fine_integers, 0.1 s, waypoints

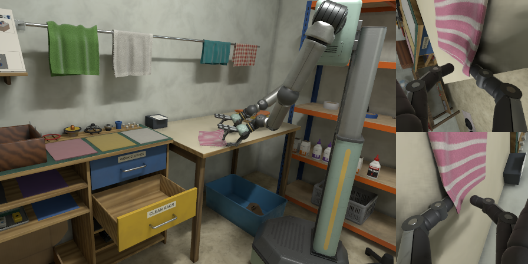R 615 -176 794, 74 33 -58, 54 22 81, 23, tips 0 -21 145, 23 100 131, 0 20 147, -23 102 130. L 504 66 791, 75 33 -58, -53 -23 -82, 23, tips 0 21 145, 23 -103 129, 0 -20 147, -23 -103 129. Base. Camera 76 1495 1286, 38 -88 -29, -91 -41 6
61479,-17563,79356,13431,20259,10540,2330,0,-2129,14493,2303,10043,13115,0,1971,14668,-2303,10200,12958,50418,6620,79131,-18917,12377,-6324,2311,0,2112,14499,2303,-10285,12889,0,-1968,14661,-2303,-10276,12908,0,0,0

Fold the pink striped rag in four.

58977,-18684,80206,13255,20229,10591,2756,0,-2352,14494,2303,10282,12861,0,2197,14669,-2303,10175,12973,47986,5484,80025,-18877,12317,-6315,2746,0,2275,14497,2303,-10225,12954,0,-2194,14662,-2303,-10273,12923,33,79,3
